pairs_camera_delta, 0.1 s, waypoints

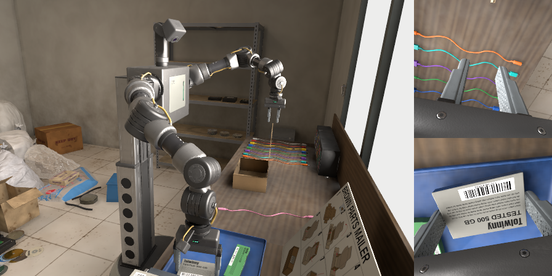R -27 362 769, -3 96 29, -98 -8 17, 100. L 369 -101 1557, -4 96 29, -97 -11 22, 35. Base. Camera 611, 3 -96 -29

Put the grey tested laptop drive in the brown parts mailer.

R: position x=+2 y=-18 z=-2 rotation rx=+0.0 ry=-0.7 rz=+0.1 grip=-5 | L: position x=+0 y=+0 z=+0 rotation rx=-0.2 ry=-0.6 rz=-0.2 | base forward=+0 left=+0 turn_left=+0.0
